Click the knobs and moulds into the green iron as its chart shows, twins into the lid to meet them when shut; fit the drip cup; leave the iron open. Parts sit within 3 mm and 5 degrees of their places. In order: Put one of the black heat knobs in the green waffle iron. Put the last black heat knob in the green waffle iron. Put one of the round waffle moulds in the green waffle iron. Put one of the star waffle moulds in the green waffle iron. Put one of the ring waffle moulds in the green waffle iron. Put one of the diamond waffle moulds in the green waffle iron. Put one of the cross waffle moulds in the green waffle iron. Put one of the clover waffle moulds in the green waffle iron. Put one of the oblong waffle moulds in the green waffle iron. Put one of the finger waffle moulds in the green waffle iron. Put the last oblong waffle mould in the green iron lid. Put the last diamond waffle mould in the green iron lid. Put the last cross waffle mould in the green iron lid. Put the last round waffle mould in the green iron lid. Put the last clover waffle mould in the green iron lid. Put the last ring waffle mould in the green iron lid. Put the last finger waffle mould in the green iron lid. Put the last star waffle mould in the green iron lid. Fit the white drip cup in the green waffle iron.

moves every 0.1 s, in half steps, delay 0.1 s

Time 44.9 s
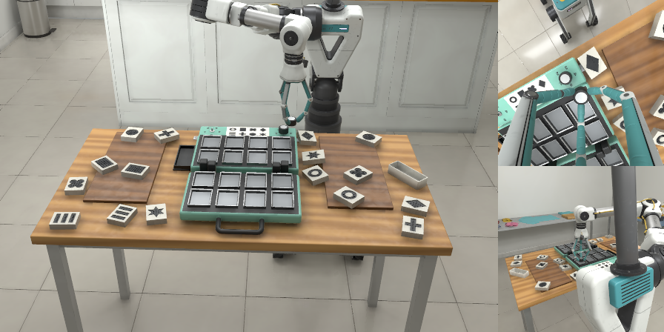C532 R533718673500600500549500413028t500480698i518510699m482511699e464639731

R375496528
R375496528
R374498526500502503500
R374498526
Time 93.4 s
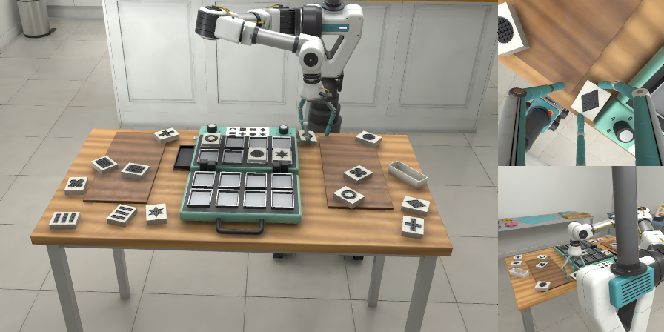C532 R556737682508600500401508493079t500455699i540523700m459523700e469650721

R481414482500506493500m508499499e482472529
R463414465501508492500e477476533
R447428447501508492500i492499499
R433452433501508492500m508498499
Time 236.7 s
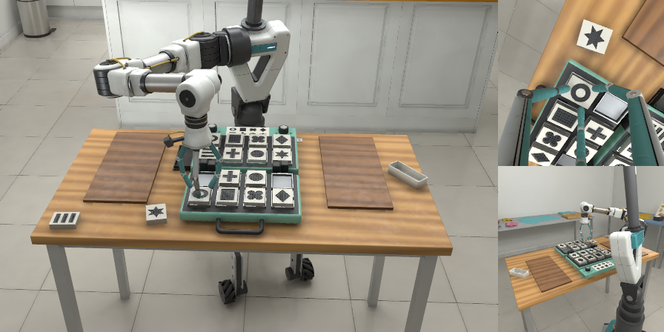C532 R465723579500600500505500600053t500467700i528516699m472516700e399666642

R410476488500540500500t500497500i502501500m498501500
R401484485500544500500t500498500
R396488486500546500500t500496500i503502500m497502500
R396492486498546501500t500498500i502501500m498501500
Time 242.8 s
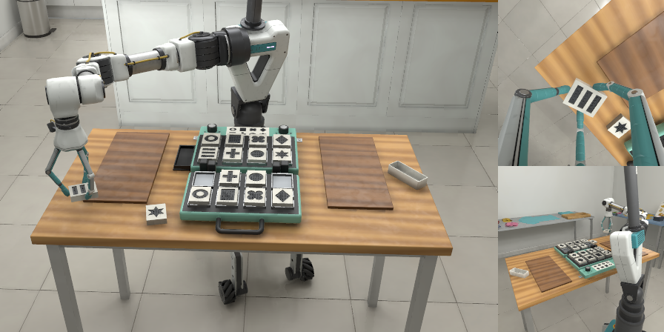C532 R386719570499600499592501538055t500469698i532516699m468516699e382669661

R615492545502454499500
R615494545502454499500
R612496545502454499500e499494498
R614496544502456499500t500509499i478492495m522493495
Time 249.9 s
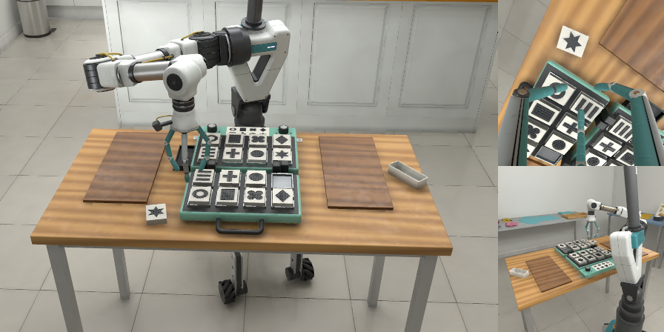C532 R455718590500600501497499600066t500461700i534519699m466519699e390667651

R418518416498484501500e507502492
R423532423498486501500e508504491
R443546443497488502500
R466552466497490502500
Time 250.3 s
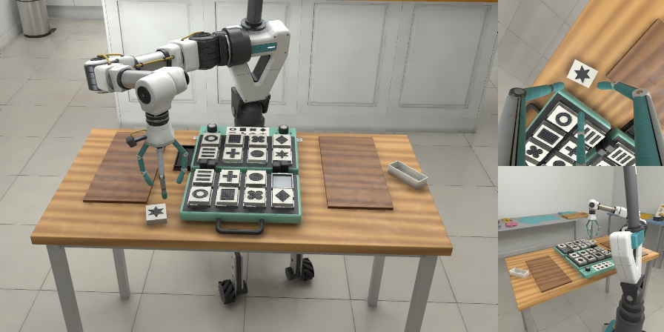C532 R440721574501600501488499599077t500455700i539522699m461522699e391667650

R485544487
R495528496
R501514502
R502506503
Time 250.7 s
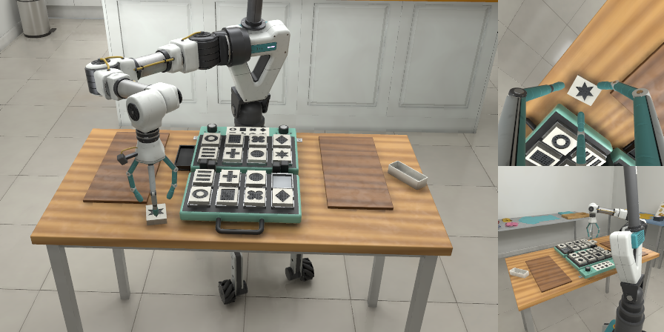C532 R435730569500600500483500599077t500455700i539522699m461522699e391669650

R502502503500500500500
hold
hold
hold
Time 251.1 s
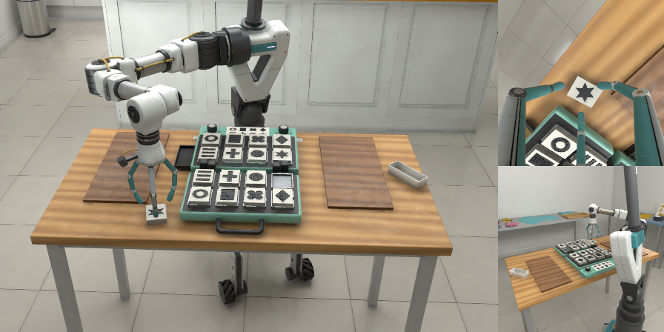C532 R435731569500600500483500599077t500455700i539522699m461522699e391669650

R502516503
R500536503t500502500i498499500m501499500
R500550503t500505500i494497500m506497500
R500546503499498498500t500502500i499499500m501499500
R502530503
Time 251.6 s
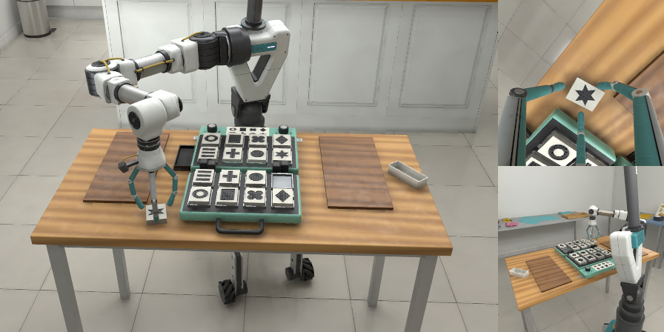C532 R435736569500600500483500599072t500457700i537521699m463521699e391671650

hold
hold
Rt500503500i498499500m502499500
Rt500509500i493496500m507496500
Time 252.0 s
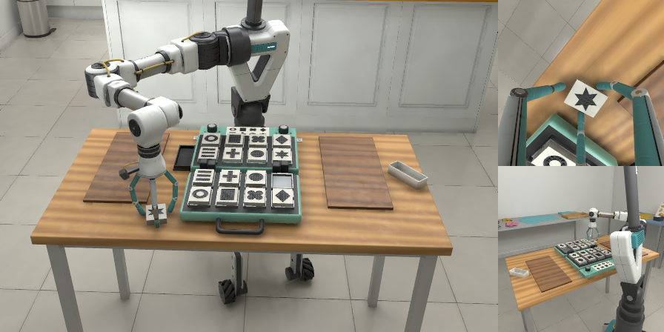C532 R435741569500600500482500598072t500457700i537521699m463521699e390672651

Rt500502500i497499500m503499500
Rt500507499i490495499m510494499
Rt500511497i483491496m516491496
Rt500516496i478488495m521488495
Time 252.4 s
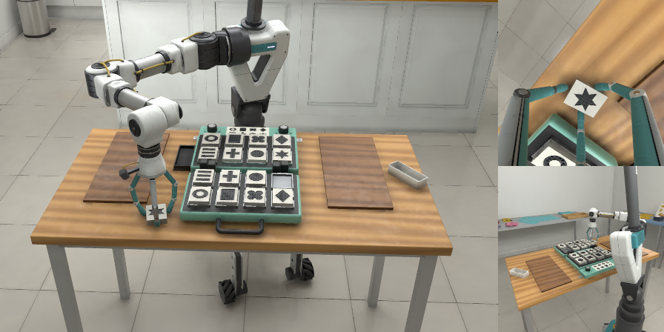C532 R435741569500600500482500598062t500463699i533519699m467519699e390672651

hold
Rt500510498m521491495
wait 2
R501498502
hold
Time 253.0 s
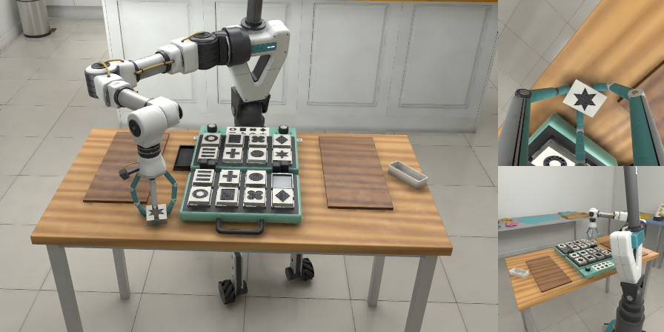C532 R435741569500600500482500598055t500469698i532516699m468516699e390672651

hold
hold
R501478504
R505454506500502500500
R519422508500504500500
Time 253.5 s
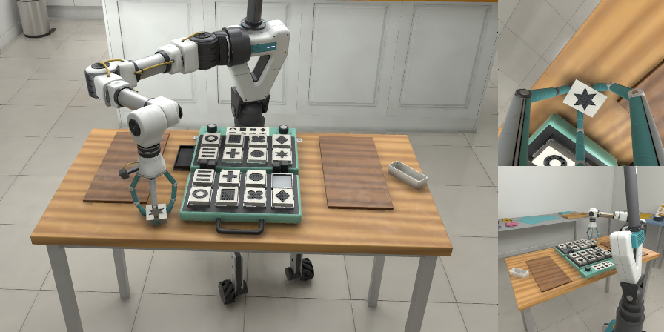C532 R435739569500600500482500598055t500469698i532516699m468516699e390672651

R539402515500506500500
R570404522500508500500i479492495m522492495e523474477
R594418531500508500500e529470473
R612442538501508502500
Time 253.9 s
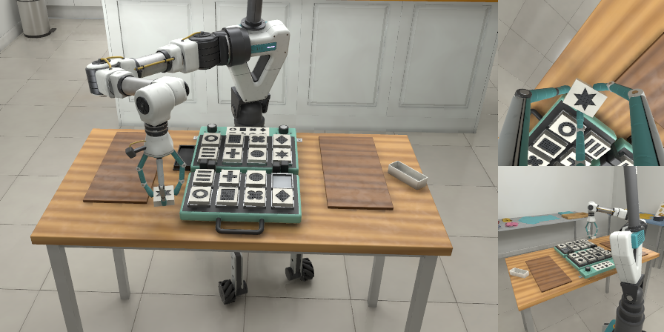C532 R443724572501600500486500599055t500469698i532516699m468516699e392669649

R623462542501508502500
R628482543500508500500
R630492542500508500500
R631496543500508500500e554490459
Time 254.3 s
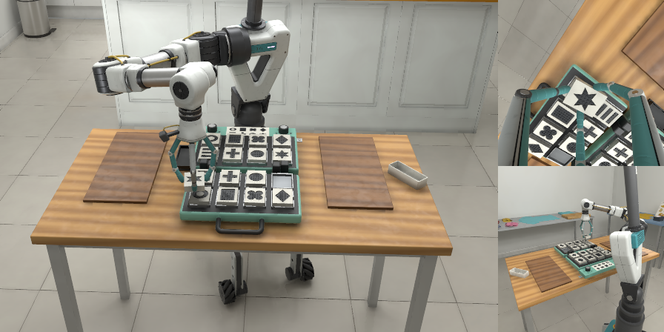C532 R465718578500600500491500600055t500469698i532517699m468516699e399665642

R630496544502508499500e557490459
R630496544502508499500e564488459
R628494543502508499500e571490458
R630496544500508500500e577490459
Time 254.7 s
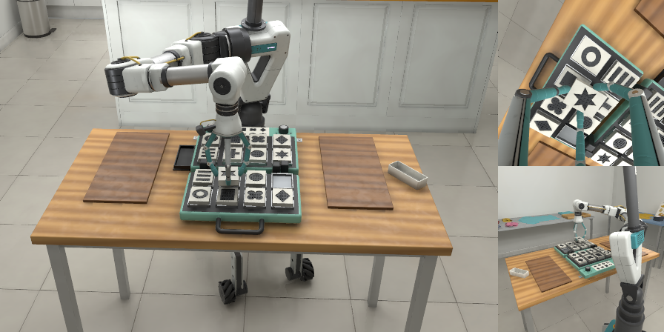C532 R488718586500600500496500600055t500469698i532517699m468516699e410663634

R630498544499508498500e581492461
R628502543499508498500e585494463
R624506541500508500500e587496466
R605514535502506499500e579502472
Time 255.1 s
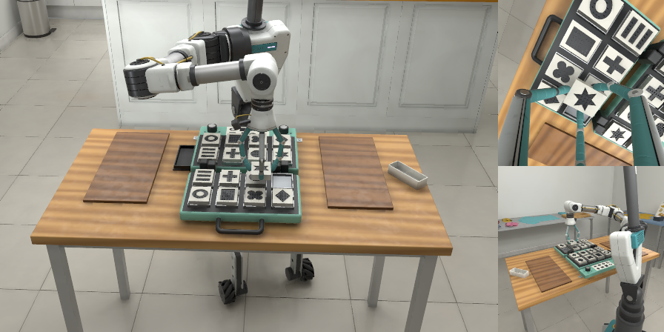C532 R512718593500600500502500600055t500469698i532517699m468516699e425661627

R581518526502504499500t500509498i478493495m522493495e558508481
R545518516e528510491
R519516508499502498500
R504512505
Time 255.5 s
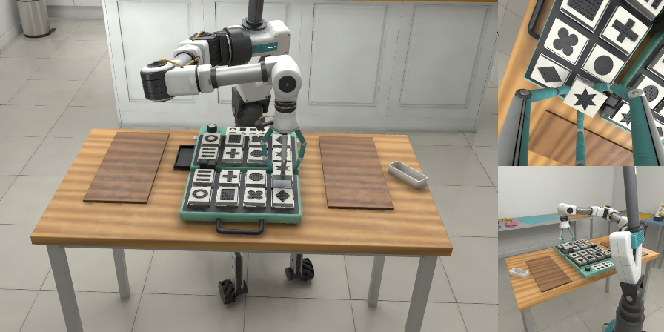C532 R525722597500600500504500600055t500470698i531517699m468516699e437661623

hold
R500502503
hold
hold
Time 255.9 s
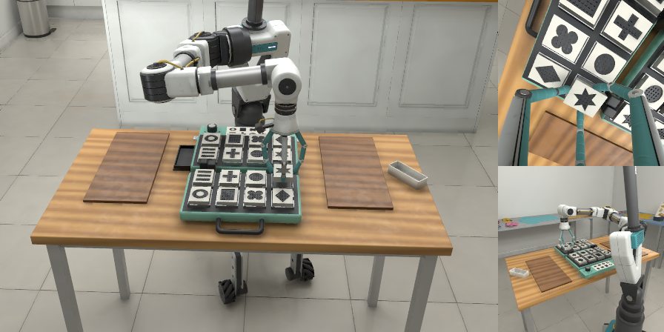C532 R525724597500600500505500600055t500470698i531517699m468516699e437662623

hold
R500508503502498499500
R498520504503498498500
R498526504t500508499i478492495m523493495
R501522504
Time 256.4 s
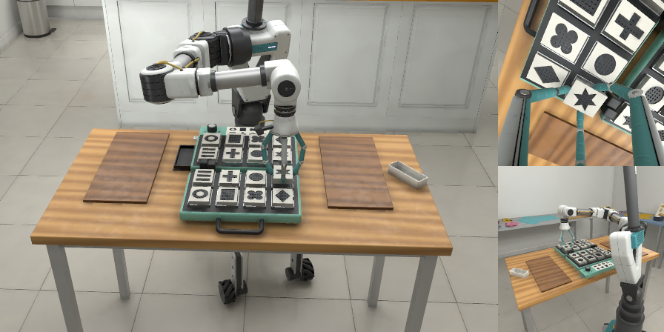C532 R525726597501600501504499600055t500470698i531517699m468516699e436663623

R501512504
R501506504t500506498i483494496m517495496
Rt500502499i494498499m506498499
Rt500499500i501500500m499500500
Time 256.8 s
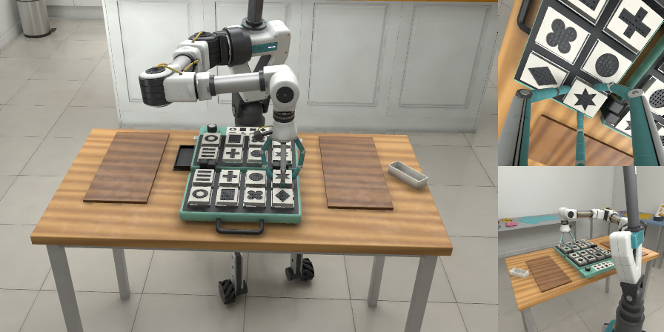C532 R525729597501600501504499600055t500470698i532517699m468517699e436665623

Rt500499500i501501500m499501500
Rt500498500i502501500m499501500
Rt500498500i503502501m499501500
Rt500493501i505504501m497503500
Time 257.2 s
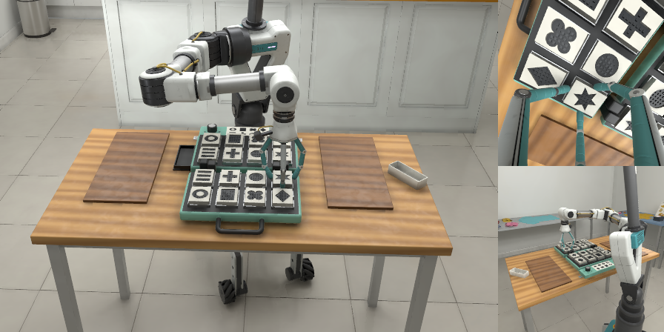C532 R525729597501600502504498600059t500468698i533517698m465517699e436665623

Rt500493501m497504500
Rt500494501i501501500m498503500
Rm500501500
R501494502t500497501i499500500
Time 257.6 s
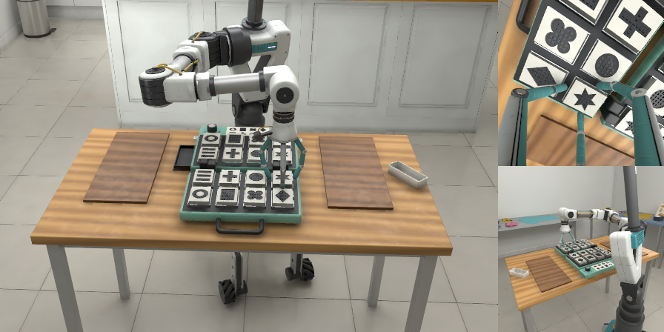C532 R525729598501600502504498600070t500461699i537521699m463521699e436665623

R501486502t500497501
R501478502t500498500i499500500m502499500
R502472503t500498500
R502476509t500503500i498499500
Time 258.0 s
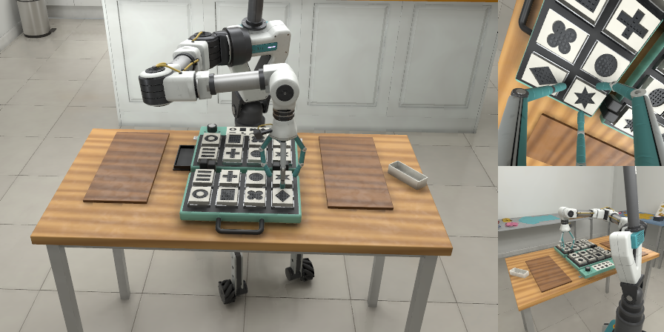C532 R524727597501600501504499600070t500459699i536521699m464521699e436664623

R503484513498500501500t500509500i493496500m506497500
R502492516497500502500t500506500i495497500m505498500
R504498515t500505499i493496499m507496499
R504502512t500502500i499499500m501499500
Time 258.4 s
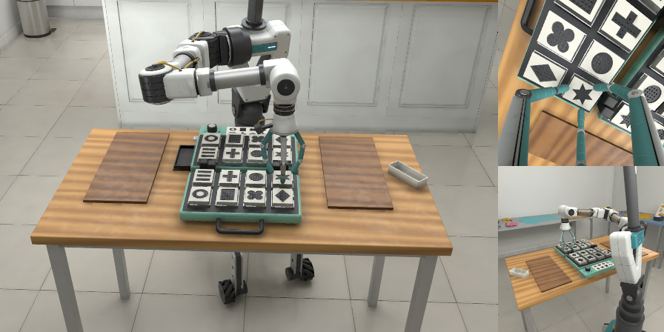C532 R525725599501600500504500600058t500466699i531518699m469518699e436663623

R503512508t500504500i496498500m503498500
R501522504t500500501i499500500m500500501
R500528503t500506498i490495498m509495498
R500536503t500509498i487493498m513493497
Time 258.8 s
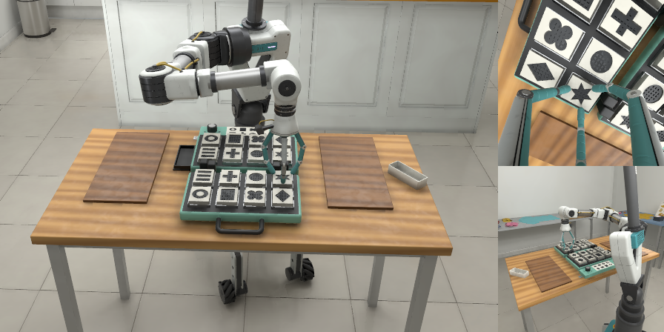C532 R525726600500600500504500600052t500469699i528516698m471516699e436664623

R500538503t500510498i486492498m514492497
R501532502t500510499i486492499m516491497
R501512502t500509498i485492498m517491496e496498501
R501492502t500506499i487493499m515493497
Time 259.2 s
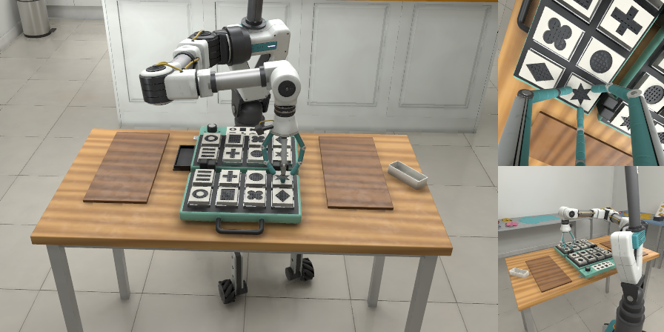C532 R525727600500600499504501600046t500475697i527514697m471515699e437665622

R500486500500500500500t500499500i492497500m511497498
Rt500494502i504503502m506498500
Rt500491503i511507503m500501501
Rt500491503i511507503m493504502
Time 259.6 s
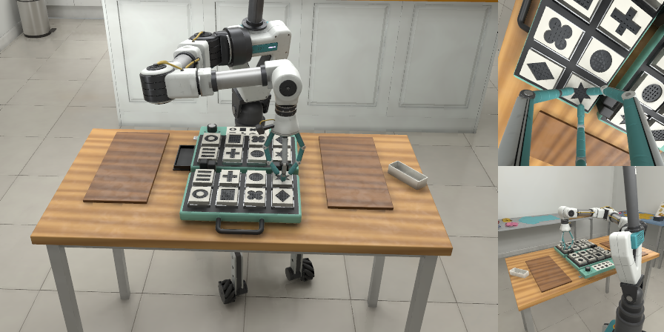C532 R525726600500600500504500600034t500475698i519511697m479512698e437663623

R501496502t500494501
hold
hold
R502484503
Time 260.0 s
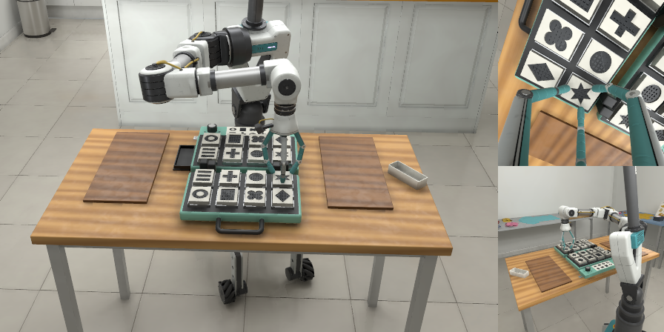C532 R525726600500600500504500600052t500468699i528516700m472516700e436662623

R502470503
R501458502
R500458503
R500472503
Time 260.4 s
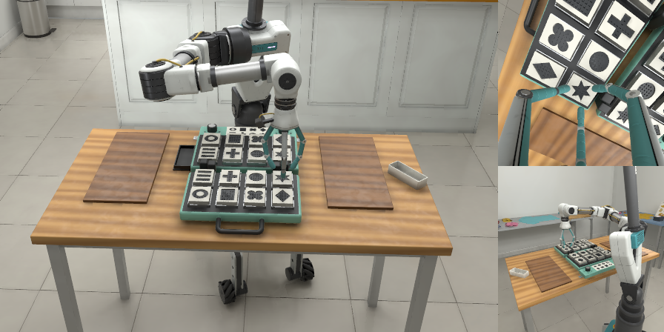C532 R525720600500600500504500600052t500468699i528516700m472516700e437661623

hold
hold
hold
hold
B499504499
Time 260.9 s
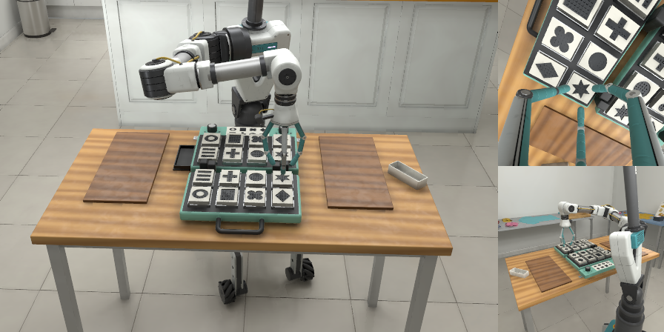C532 R525718600500600500504500600052t500468699i528516700m472516700e437659623

B498512497
R504496505 B498521495
B497529493
B495537491
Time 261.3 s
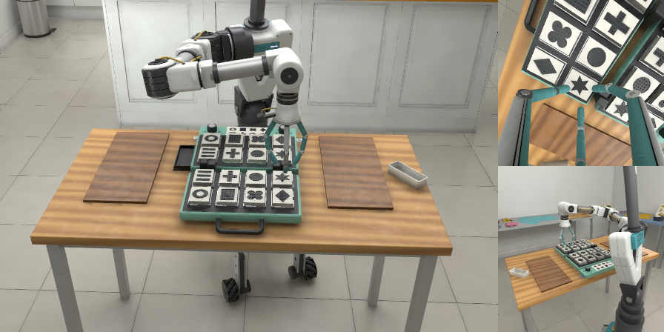C532 R528718603501600500505500600052t500468699i528516700m472516700e440659626

B494544490
B494550488
B494555486
B493560485
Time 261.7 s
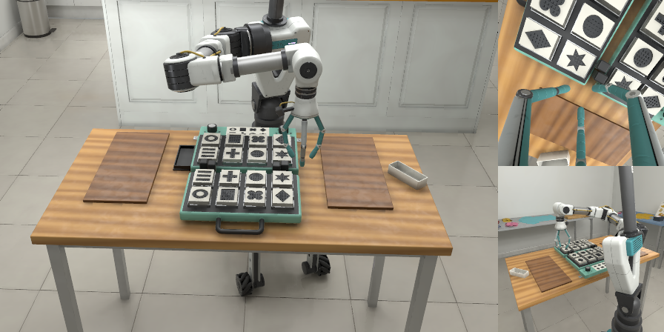C532 R542718611500600500508500600052t500468699i528516700m472516700e454659636

B493564485
B492567484
B492569483
B492569483
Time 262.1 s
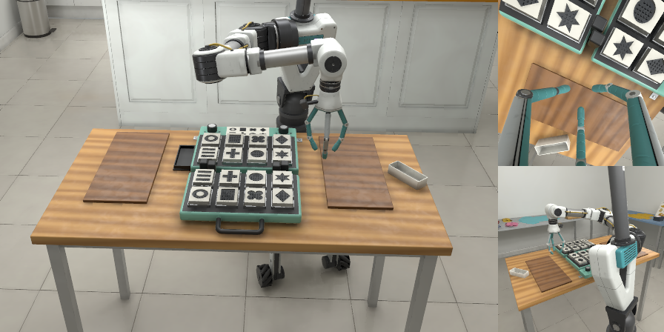C532 R560718623500600500513500599052t500468699i528516700m472516700e473659651

B492569483
B492568484
B493566484
R501498502 B493562485
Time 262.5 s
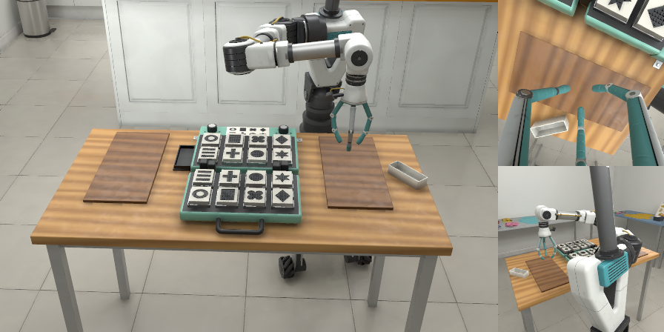C532 R581718634500600500518500598052t500468699i528516700m472516700e494659667

B493558486
B494552488
B495546489
B495539490
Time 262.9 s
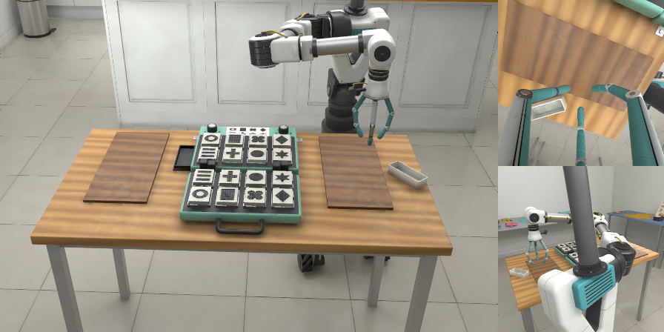C532 R598718642500600500522500598052t500468699i528516700m472516700e513659679

B496532492
B497525494
B498517496
hold
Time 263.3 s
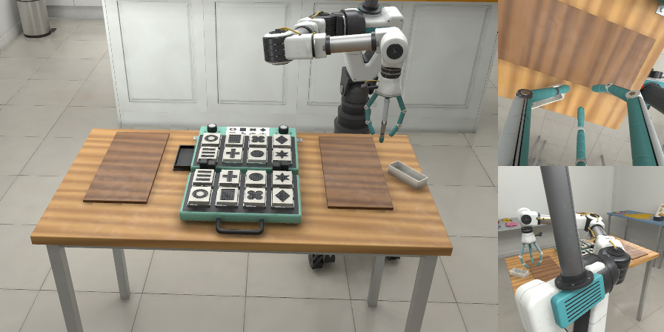C532 R607718646500600500524500597052t500468699i528516700m472516700e524659686

hold
hold
hold
hold
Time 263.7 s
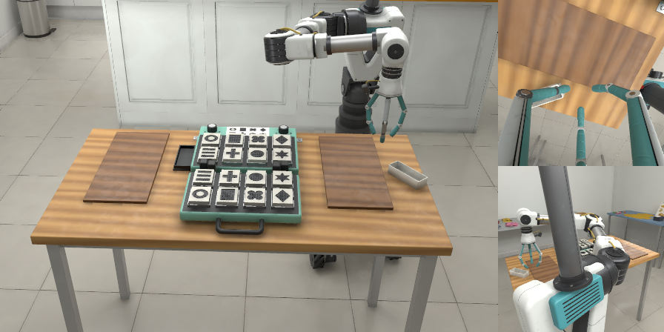C532 R607718646500600500524500597052t500468699i528516700m472516700e525659687

hold
R510496493500506500500t500499500i501500500m499501500 B500500500
R510498480500514500500t500497500i503501500m498502500
R514498459500526500500t500492500i507504500m493504500
